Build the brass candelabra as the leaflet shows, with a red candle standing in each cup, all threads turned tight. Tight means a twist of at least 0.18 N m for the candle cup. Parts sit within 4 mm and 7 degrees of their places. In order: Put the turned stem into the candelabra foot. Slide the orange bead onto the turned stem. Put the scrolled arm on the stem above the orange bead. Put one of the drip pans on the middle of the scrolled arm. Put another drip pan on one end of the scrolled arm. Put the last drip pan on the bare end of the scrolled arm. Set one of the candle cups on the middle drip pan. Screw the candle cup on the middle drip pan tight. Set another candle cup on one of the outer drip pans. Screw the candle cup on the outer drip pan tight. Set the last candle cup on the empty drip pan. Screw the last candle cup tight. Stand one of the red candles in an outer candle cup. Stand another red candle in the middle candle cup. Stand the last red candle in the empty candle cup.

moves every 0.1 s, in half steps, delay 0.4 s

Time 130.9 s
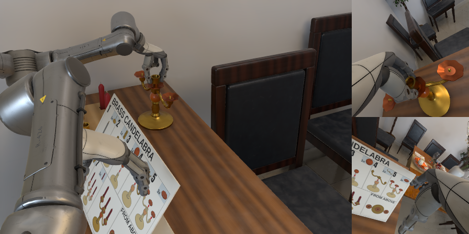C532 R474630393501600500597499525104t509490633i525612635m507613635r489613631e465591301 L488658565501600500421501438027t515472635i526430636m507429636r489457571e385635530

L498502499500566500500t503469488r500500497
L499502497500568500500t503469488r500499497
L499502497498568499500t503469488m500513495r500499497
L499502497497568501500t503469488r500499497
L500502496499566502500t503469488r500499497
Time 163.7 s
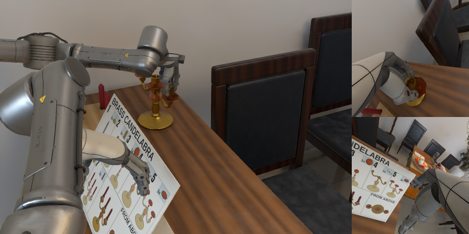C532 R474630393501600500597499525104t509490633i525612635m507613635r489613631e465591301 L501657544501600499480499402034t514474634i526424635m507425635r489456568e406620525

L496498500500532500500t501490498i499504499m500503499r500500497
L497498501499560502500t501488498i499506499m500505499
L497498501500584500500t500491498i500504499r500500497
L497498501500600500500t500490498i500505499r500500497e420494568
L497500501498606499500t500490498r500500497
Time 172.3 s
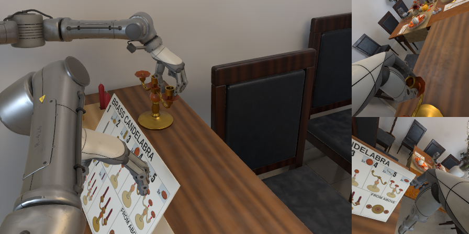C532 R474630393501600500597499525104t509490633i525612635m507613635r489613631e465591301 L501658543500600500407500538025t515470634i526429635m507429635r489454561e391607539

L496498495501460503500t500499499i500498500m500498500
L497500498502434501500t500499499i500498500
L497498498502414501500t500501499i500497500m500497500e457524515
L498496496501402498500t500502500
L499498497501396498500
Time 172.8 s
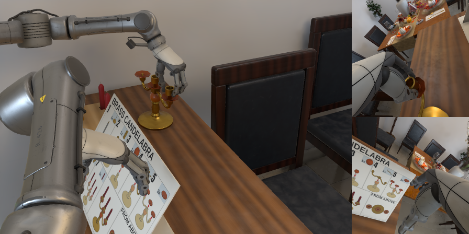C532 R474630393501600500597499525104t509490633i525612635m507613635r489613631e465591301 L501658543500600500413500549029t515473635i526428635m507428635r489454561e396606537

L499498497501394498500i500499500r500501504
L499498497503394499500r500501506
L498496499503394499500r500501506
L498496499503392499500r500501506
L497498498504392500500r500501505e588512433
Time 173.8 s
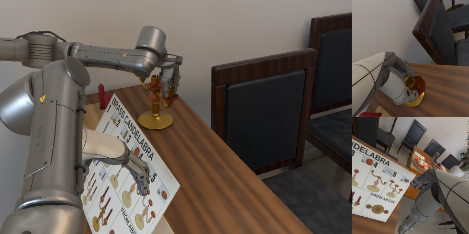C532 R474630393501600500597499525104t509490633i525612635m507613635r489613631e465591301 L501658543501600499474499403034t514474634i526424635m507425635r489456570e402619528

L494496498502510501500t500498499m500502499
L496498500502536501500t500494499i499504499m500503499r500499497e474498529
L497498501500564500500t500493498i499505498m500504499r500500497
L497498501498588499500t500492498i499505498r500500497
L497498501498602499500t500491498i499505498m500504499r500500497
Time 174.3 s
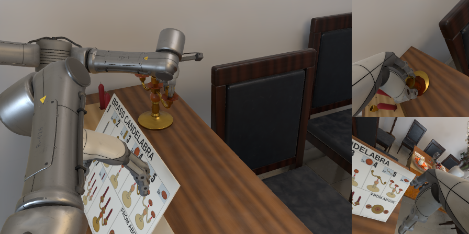C532 R474630393501600500597499525104t509490633i525612635m507613635r489613631e465591301 L501658543500600500516500401027t515471634i526428636m507427635r489457571e416618516

L498496499500608500500t500490498i499506499r500500497e422484561
L499496497498608499500t500490498r500500497
L499498497498606499500t500489498i499507499m500505499r500499497
L499498497498606499500t500489497r500499497
L498498496497606498500t500489497r500499497
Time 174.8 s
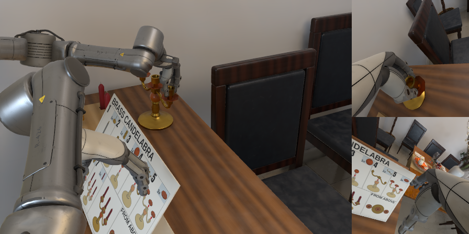C532 R474630393501600501597499525104t509490633i525612635m507613635r489613631e465591301 L501658543499600500447500415025t515470634i526429635m507429635r489456567e400618530

L498498496497604498500t500489497m500505498r500499497
L498498496498602499500t500490497
L499496494498588499500t500490497r500499499
L499496494498568499500t500490497i499506498r500499499
L499496494498544499500t500495499i500502499m500502499
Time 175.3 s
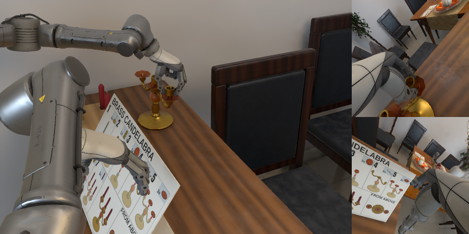C532 R474630393501600500597499525104t509490633i525612635m507613635r489613631e465591301 L501658543499600501400499498024t515469634i526429636m507429635r489455562e388610540

L497496493500520500500t500499500i500499500m500499500r500501500
L496496495502492501500t500499500r500501501
L498496496502466501500t500499500i500498500m500498500
L497498498500440500500t500499500i500498500
L497498498501420498500t500501500i500497500m500498500e459520519
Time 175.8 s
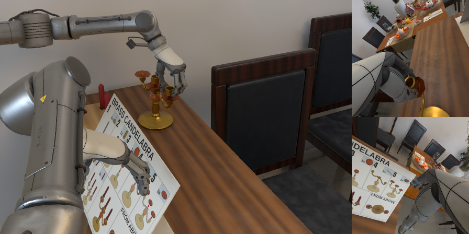C532 R474630393501600500597499525104t509490633i525612635m507613635r489613631e465591301 L501658543500600500418500557025t515471634i526430635m507430635r489454560e397606536

L498498496501406498500t500502499i500497500m500497500e467534507
L499498497501398498500
L499496497501394498500t500501500
L499498497501392498500i500499500r500501505
L499496497503394499500r500501506
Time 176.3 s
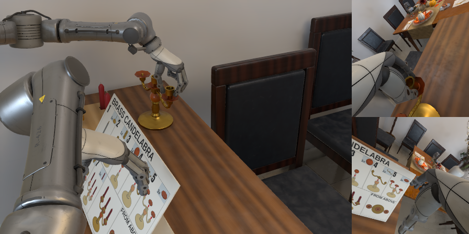C532 R474630393501600500597499525104t509490633i525612635m507613635r489613631e465591301 L501658543499600500401499512030t515472634i526427635m507426635r489455561e389608540

L499494497503394499500r500501506
L499494497503392499500r500501505e585510438
L499496497504392500500r500501504
L498494499503402502500t500498500i500503500m500502500r500500503
L498496496503424502500t501496500i500505500m500504500e577490433
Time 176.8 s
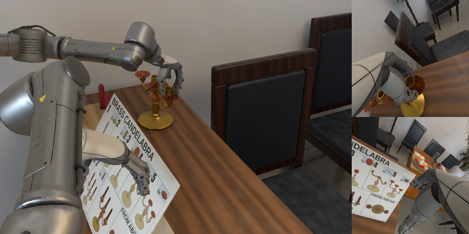C532 R474630393501600500597499525104t509490633i525612635m507613635r489613631e465591301 L501658543500600498434498425033t515474634i526424635m507425635r489456566e393617535

L497496498503450502500i500505500
Lt501496500i500501500m500504500
L496496500503494499500t500499500i500502500m500499500
Lt500495499i499504499m500502499r500500499
Lt500492498i499505499m500502499r500500497
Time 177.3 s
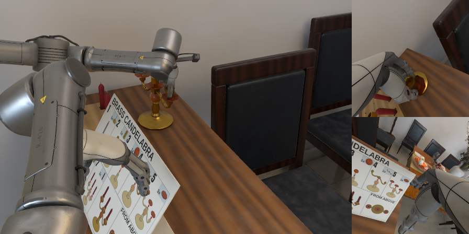C532 R474630393501600500597499525104t509490633i525612635m507613635r489613631e465591301 L501658543500600499512499401028t515471634i526427636m507427635r489456571e413618519

L497498498500510500500t500496499i499503499m500501500
L498496499500530500500t500494499i499504499m500502500r500500497
L497496501500554500500t500494499i499505499m500503500r500500497
L497498501500582500500t500492498i500506499m500503499r500500497e435498560
L497498501498600499500t500491498m500503499r500500497
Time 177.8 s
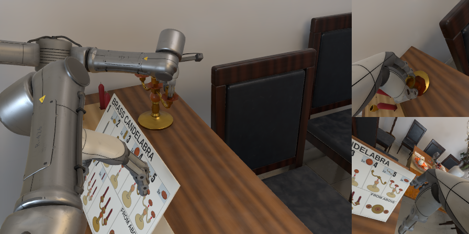C532 R474630393501600500597499525104t509490633i525612635m507613635r489613631e465591301 L501658543500600500517500401026t515470634i526428636m507428635r489456569e416618516

L497498501498606499500t500490498i500506499m500503499r500499497
L498498499498606499500t501489497i499507498m500504498r500499497
L498498499498606499500t501488497r500499497e442472546
L498498499498606499500t500489497
L498496499498606499500t500489497m500504499r500499498
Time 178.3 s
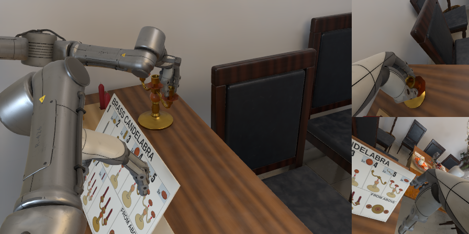C532 R474630393501600501597499525104t509490633i525612635m507613635r489613631e465591301 L501658543499600500452500412025t515470634i526428636m507429635r489456565e402618529

L498496499497604498500t500489497
L498498499497600498500t500489497r500498499
L499496497498592499500t500489497
L498496496498574499500t500490497
L499496494498554499500t500493498i499505499m500503499
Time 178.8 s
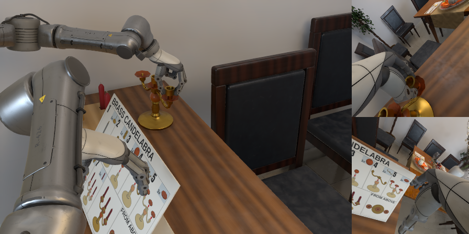C532 R474630393501600500597499525104t509490633i525612635m507613635r489613631e465591301 L501658543499600501400499492025t515469634i526428636m507429634r489455561e387610540

L499496494498528499500t500498500i500501500m500501500r500501500
L498496496500504500500t500499500i500499500m500499500
L497496498499476502500t500499500
L497498498501450503500t500500499i500498500m500498500
L497498498502428501500i500498500m500498500
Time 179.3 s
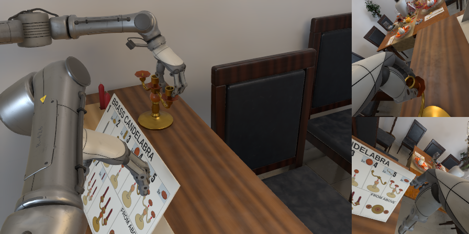C532 R474630393501600500597499525104t509490633i525612635m507613635r489613631e465591301 L501658543501600500417500556025t515470634i526429635m507429635r489453560e396605537

L498498496501412498500t500502500i500497500m500497500e462532511
L498496496499400497500i500498500m500498500
L499498497499394497500m500499500r500500502
L501498498501394498500t500501500r500501506
L500498496503394499500t500501500r500503507
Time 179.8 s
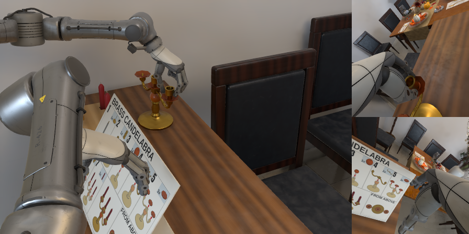C532 R474630393501600500597499525104t509490633i525612635m507613635r489613631e465591301 L501658544499600500402498519029t515471633i526426636m507427635r489454560e391606540

L499496497503392499500r500502507
L499496497503392499500m500499500r500501505e581518441
L497498498502392501500r500500504e590504434
L497496498503398502500t500499501i500503500m500501501
L498496496503416502500t501496501i500506500m500504501
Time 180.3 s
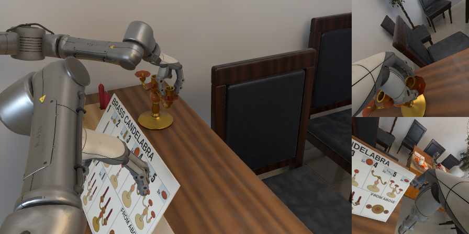C532 R474630393501600500597499525104t509490633i525612635m507613635r489613631e465591301 L501658543500600499429499430033t515474634i526424636m507425635r489456566e391616536

L498496496502440501500t501495500
L497496498502468501500t500497500i500502500m500502500
L496496500502492501500t501494498i499502499m500501499r500500499
L496498502502518501500t501490497i499504498m500503498r500500497
L497498501502542501500t501489497i499505498m500504498e469498533
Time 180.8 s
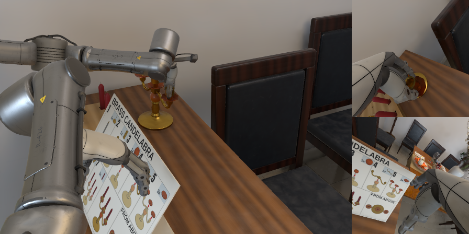C532 R474630393501600500597499525104t509490633i525612635m507613635r489613631e465591301 L501658543501600499508499400029t515473635i526428636m507427636r489457571e411619520

L497496501500572500500t501489498r500500497
L497496501500596500500t501488497i499505499r500500497
L497496501500604500500t501488497r500500497
L497498501498606499500t501488497r500500497e426478559
L498498499498608499500t500489498i500506499r500499497
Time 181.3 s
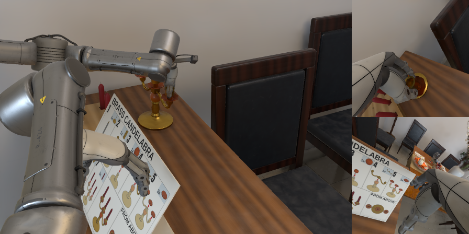C532 R474630393501600501597499525104t509490633i525612635m507613635r489613631e465591301 L501658543500600500495500400026t515471634i526429635m507429635r489456568e412618520

L498496499498608499500t500489498m500503499r500499497
L498496499498608499500t500490497i499507498r500499497
L498498499497606498500t500490497
L498498499497602498500t500490497r500499498
L499496497498598499500t499491498i499508498
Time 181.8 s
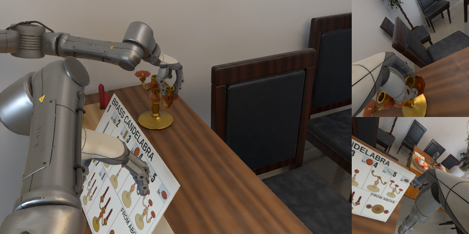C532 R474630393501600500597499525104t509490633i525612635m507613635r489613631e465591301 L501658543499600501415499447024t515469634i526428635m507429634r489456564e391614537

L500494493498584499500t499493499m500501500r500498499
L500494493498564499500t499492498m500502499
L497494493498538499500t499491497i500508498
Lt499493498i500505499m500501500
Lt499491498
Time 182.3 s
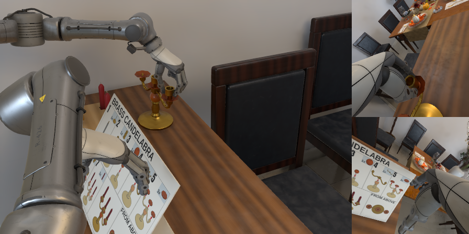C532 R474630393501600500597499525104t509490633i525612635m507613635r489613631e465591301 L501659544499600501407499536024t515469634i525427635m506430634r489454561e391606540

Lt499491498i499505499m500502500
Lt499489498m500503499
Lt499490497i499506498
Lt499489497i499507498m501505498
L499494494t499489497
Lt499488498m500504499
Lt499488497
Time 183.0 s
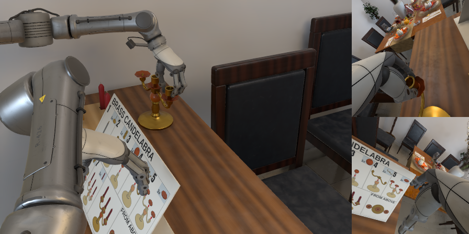C532 R474630393501600500597499525104t509490633i525612635m507613635r489613631e465591301 L501658543500600500418500557025t515470634i526429635m506429635r489453560e397605536

Lt499488497
L498494496t498488497
Lt499493498i500504499m500502499
Lt500499500i500501500m500501500
Lt500501500i500499500m500499500
hold
Lt500501500i500498500m500499500
Lm500498500
Lt500502500i500497500m500497500
Li500498500
hold
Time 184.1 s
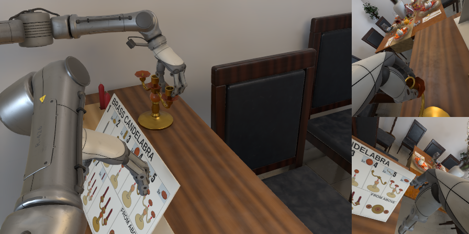C532 R474630393501600500597499525104t509490633i525612635m507613635r489613631e465591301 L501658543500600500418500557028t515473635i526429635m506429635r489453560e398605536

Lr500502504
Li500499500m500499500r500501505
L497498498r500501506
Lm501499500r500501506
Lr500501505
Lr500502504
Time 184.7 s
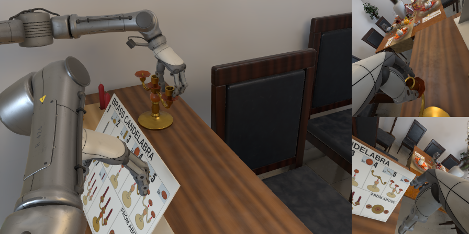C532 R474630393501600500597499525104t509490633i525612635m507613635r489613631e465591301 L501658543500600500418500557033t514474635i526426635m506425635r489454561e398605536

hold
hold
L498498499500484500500
L498498499502462501500
L496498500503436499500
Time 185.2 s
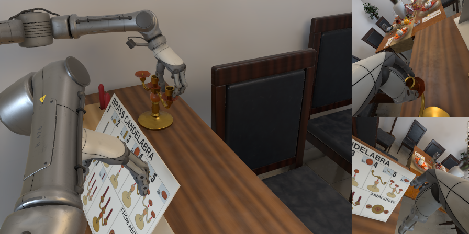C532 R474630393501600500597499525104t509490633i525612635m507613635r489613631e465591301 L501658543500600500418500557034t514475634i526425635m507424635r489456570e398605536

L498498496501418498500e457526515
L498498496499406497500
L499498497499398497500
L501498498501396498500
L501500498503394499500
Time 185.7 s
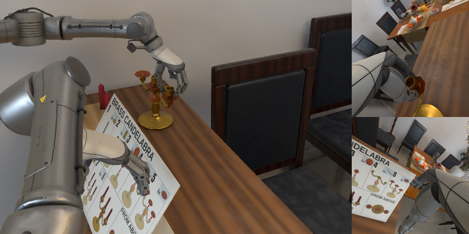C532 R474630393501600500597499525104t509490633i525612635m507613635r489613631e465591301 L501658544499600501403499525034t514475634i526425635m507424635r489457571e391606539

L499498497502394501500
L499496497502394501500t500498499
L498496499502408501500t501495500i500503500m500503500
L497498498503432502500t501494500i500504500m500504500
L495498497503458502500t500501500i500504500m500504500
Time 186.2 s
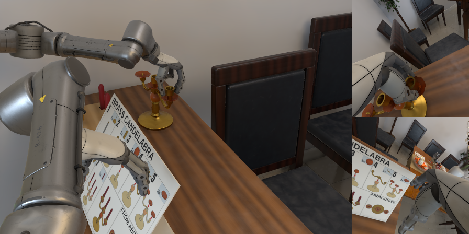C532 R474630393501600500597499525104t509490633i525612635m507613635r489613631e465591301 L501658543500600499423500436034t514475634i526425635m507424635r489457571e390615537

L497498498t500501499i500504500m500505500
L497498501502504501500i500504500m499500500
L497498501499522502500t500499500i500502500
L497498498499542502500t501487498i499504499m500505498r500500499
L497498498500560500500t502480495i498507497m500509497r500500497e457490537
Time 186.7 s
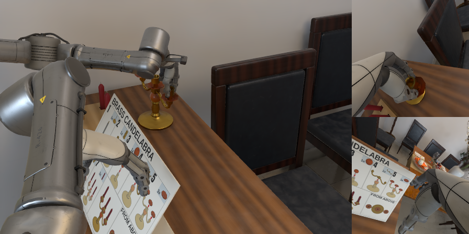C532 R474630393501600500597499525104t509490633i525612635m507613635r489613631e465591301 L501658543501600500477500403029t515473635i526428635m507428635r489457571e405619526

L497498498500570500500t501483496m500507498
L498498499500574500500t501482495i499510497m500507497r500500497
L500498500498564499500t501480494i499512497m500509497r500500497
L498496499499548497500t501478493i499513496m500509496
L498496499499530497500t501489497i499505498m500504498r500500499
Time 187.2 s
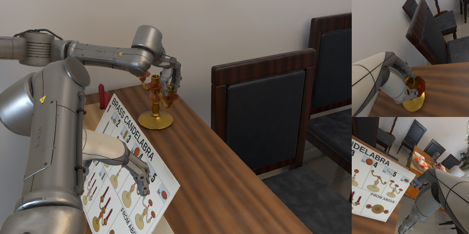C532 R474630393501600500597499525104t509490633i525612635m507613635r489613631e465591301 L501658543500600500445500417024t515470634i525430635m506430635r489457569e399618531

L500496500498514499500t500501500i499499500m500499500r500500502
hold
Li500499500m500499500
Lt500499500i500499500m500499500
Lt500501500i500498500m500498500
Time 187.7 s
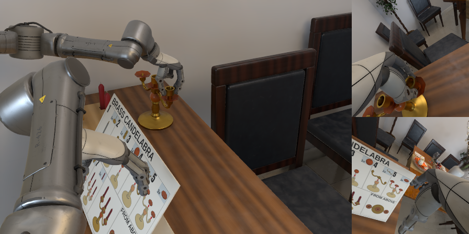C532 R474630393501600500597499525104t509490633i525612635m507613635r489613631e465591301 L501658543500600500415500448024t515471634i525430635m506431634r489457566e390616537

Lt499504499i500495500m500493500
Lt499505500i500494501m501493501r500500502
Li501495500m501494501r500500503
Lt500501500
hold
Lt500499500r500500501
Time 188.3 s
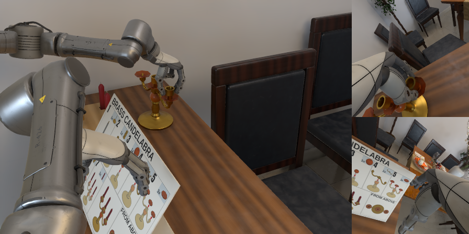C532 R474630393501600500597499525104t509490633i525612635m507613635r489613631e465591301 L501658543500600500414500449033t514475634i525426635m506426634r489457568e390615537

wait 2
L497498498500478500500
L497498498500454500500
L498498496500426500500e553516463
L499498497502406501500t500499500i500501500m500502500
L500498496502414501500t501495500i500504500m500505500
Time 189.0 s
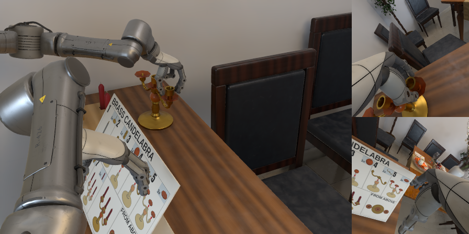C532 R474630393501600500597499525104t509490633i525612635m507613635r489613631e465591301 L501658544500600500415500447039t514477634i526422635m507422635r489457571e390615537

L499498494502438501500t501492500i500508500m500509500
L497496498502466501500t502490500i500510500m500505500
L496496500502490501500t500497500i500504500m500505500
L496498500502512501500t500502500i500504500m500501500e496492507
L497498501502530501500t501489497i499505499m500506498r500500499
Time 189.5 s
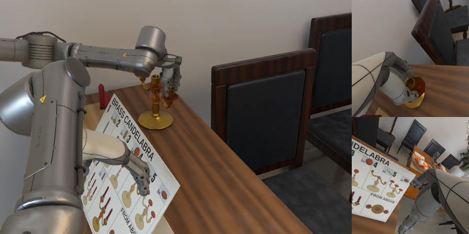C532 R474630393501600500597499525104t509490633i525612635m507613635r489613631e465591301 L501658543501600499468499405034t514474634i526424635m507425635r489457571e402619528

L498498499500550500500t502476493i498510497m500511496r500500497
L498498499498564499500t504466488i497514495m499515494
L498498499498572499500t503468488i498514495r500500497
L498498499500572500500t503467488i498516495m500515494r500500497
L498498499501560498500t503468488r500500497
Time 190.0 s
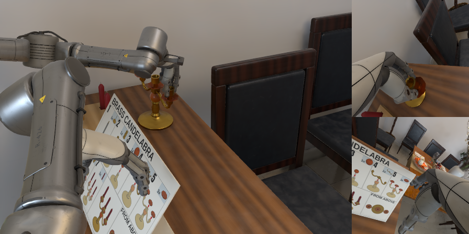C532 R474630393501600500597499525104t509490633i525612635m507613635r489613631e465591301 L501658543500600500462500407025t515472634i526431635m507430635r489457571e403619527

L500498500499542497500t503468488m501514494r500500497e479484517
L502496497498524499500t503468488i498517494m500512495r500499497
L502496494t503468488m500510495r500499497
Lt503468488r500499497
Lt503468488i498518494
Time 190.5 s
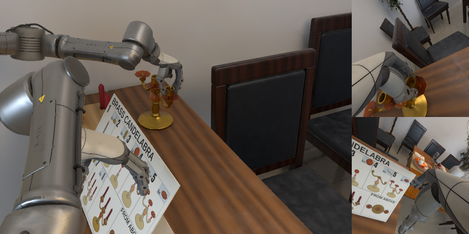C532 R474630393501600500597499525104t509490633i525612635m507613635r489613631e465591301 L501658544500600501418500443022t515470634i525430636m506433635r489457566e391616536

L499496497500500500500t503468488r500499498
Lt502468488
Lt502468488r500498499
Lt502468488
L498498499500500500500t502468488
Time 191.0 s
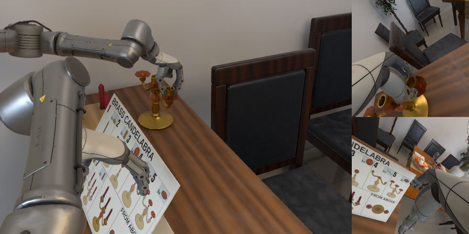C532 R474630393501600500597499525104t509490633i525612635m507613635r489613631e465591301 L501658544500600500415500448022t515470634i526430635m506434634r489455562e390614538

Lt502468488m500509496
Lt502468488
Lt502468488
L498498499500500500500t502468488
Lt502468488
Lt502468488
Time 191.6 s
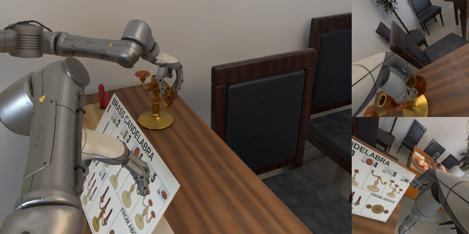C532 R474630393501600500597499525104t509490633i525612635m507613635r489613631e465591301 L501658544500600500416500446022t515470634i526430635m506434634r489453560e390615538

Lt502468488
Lt502468488
L499498497500504500500t501482495i498510497m500505498
L502496494500506500500t500498500i500501500m500501500
L502496494498506499500t500501500i500499500m500499500
hold
Lt500500499i500499500m500499500
Li500499500m500499500
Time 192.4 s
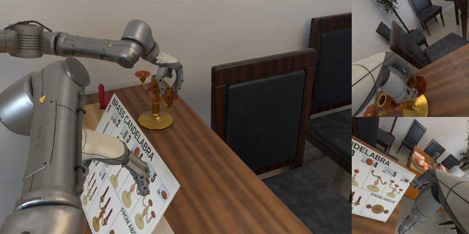C532 R474630393501600500597499525104t509490633i525612635m507613635r489613631e465591301 L501658544500600500416500446022t515470634i526430635m506434634r489453560e390615538

Lt500503500i500496500m500496500
Lt499506500i500493500m501489500r500502505
Lt499506500m501488500
Lt500503500i500497500m501493500r500501506
Lm500499500r500501506
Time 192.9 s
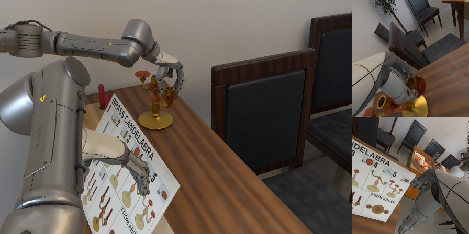C532 R474630393501600500597499525104t509490633i525612635m507613635r489613631e465591301 L501658544500600500414500448027t515473634i526428636m506431635r489453560e390614538

L499490497t500499500r500501505
L498480496m500501500r500501504
L497474498
L497474498
L498484499
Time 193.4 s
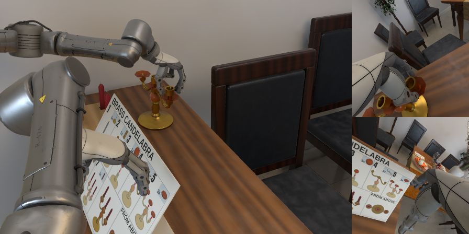C532 R474630393501600500597499525104t509490633i525612635m507613635r489613631e465591301 L501658543500600500414500449041t514478634i526421636m507420635r489455567e390614538

L498492499
hold
hold
hold
hold
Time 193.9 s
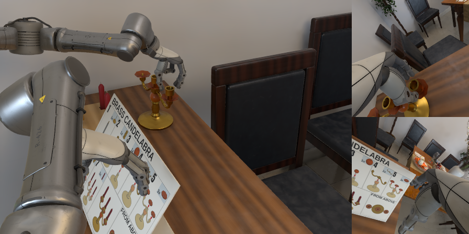C532 R474630393501600500597499525104t509490633i525612635m507613635r489613631e465591301 L501653543500600500414500448040t514477634i526421636m507421635r489456571e390612538

L499498497
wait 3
Le508514491
L499496497e513538480
Le517560466
Le522566459
L498500499502502501500e523564453
Le528560449
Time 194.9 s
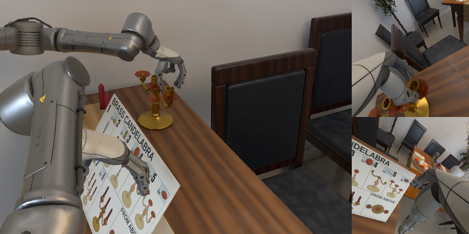C532 R474630393501600500597499525104t509490633i525612635m507613635r489613631e465591301 L501653543500600500414500449040t514477634i526421636m507421635r489456571e390613538

Le531556444
Le528544449
hold
L497498498
hold
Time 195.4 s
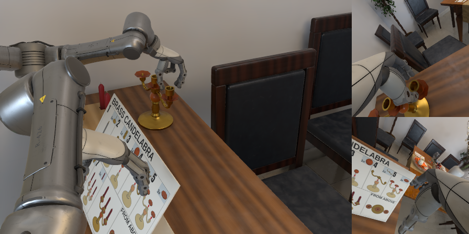C532 R474630393501600500597499525104t509490633i525612635m507613635r489613631e465591301 L501653543500600499414500449040t514477634i526421636m507421635r489456571e395629528

hold
hold
L496482500t500503500i499497500m500497500
L487466499
L458462499
